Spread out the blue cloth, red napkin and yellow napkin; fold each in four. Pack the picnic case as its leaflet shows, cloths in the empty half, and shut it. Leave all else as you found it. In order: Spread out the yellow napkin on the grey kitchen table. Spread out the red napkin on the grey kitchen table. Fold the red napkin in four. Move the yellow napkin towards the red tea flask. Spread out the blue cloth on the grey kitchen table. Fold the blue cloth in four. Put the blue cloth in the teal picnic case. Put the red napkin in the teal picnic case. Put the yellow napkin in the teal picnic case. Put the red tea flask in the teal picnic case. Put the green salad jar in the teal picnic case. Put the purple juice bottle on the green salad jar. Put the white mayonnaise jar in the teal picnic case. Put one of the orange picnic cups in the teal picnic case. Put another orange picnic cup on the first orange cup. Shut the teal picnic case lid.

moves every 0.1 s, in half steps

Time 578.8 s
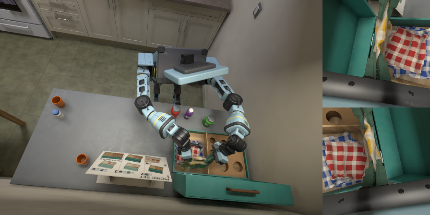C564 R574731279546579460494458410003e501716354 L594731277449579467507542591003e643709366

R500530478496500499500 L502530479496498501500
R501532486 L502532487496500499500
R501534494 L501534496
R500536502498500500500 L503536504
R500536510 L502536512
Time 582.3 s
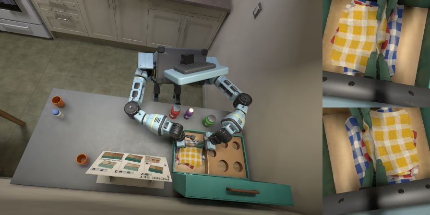C564 R576764307547586479494479402003e484736354 L596763305451586485506521598003e669721376

hold
R501498504502500500512 L501498504502500500512
R501498508504500499522 L501498508504500499522
R500496512506500499500 L500496512506500501500
R501496514508500500512 L501496514508500500509
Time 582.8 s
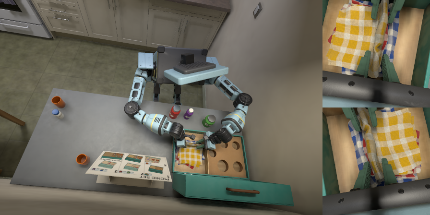C564 R576764309547586482494482402031e484736354 L596763307450586488506518598032e669720376

R501494518510500500500 L501494518510500498500
R502492522510500500505 L502492520510500498505
R501492526510500498500 L501492524510500500500
R503490526510500498504 L501490526510500500504
R503486526510500500500 L503486528510500500500
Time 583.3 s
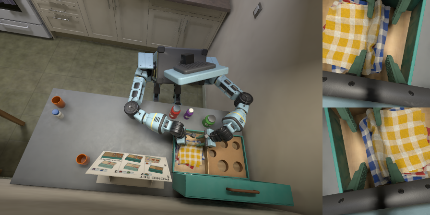C564 R577762315548587490494492401042e484736354 L597761313451587496507508599042e670719377

R503480526508500500506 L503480526508500500506
R503470524506500499500 L502470522508500499500
R500458520506500499508 L499458518506500499508
R501446516 L499446516e500470508
R503438514502500500508 L501438514500500500508e500466510
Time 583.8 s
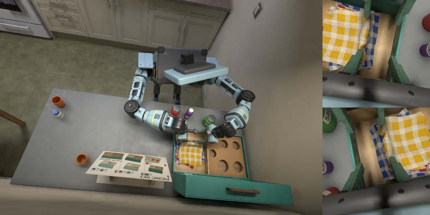C564 R577751320548587494494497400062e484731353 L597750319452587500507504600063e671715379

R502432512 L502434512e498468509
R500430510500500500506 L502432510500500500506e493470503
R500438510 L500438510e495472507
R502446510500500500505 L500446510500500500505
R501458508 L499458506
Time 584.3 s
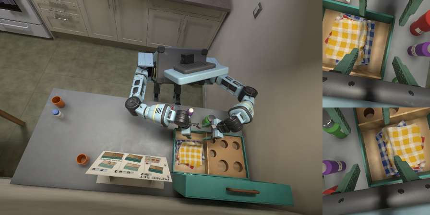C564 R577735323548587494494497400075e487721354 L598734322452587500506504600075e670707381

R501470504 L501468504
R498484502 L500484502
R500494502
R500500500
L500500500
hold
R494500499 L496500503
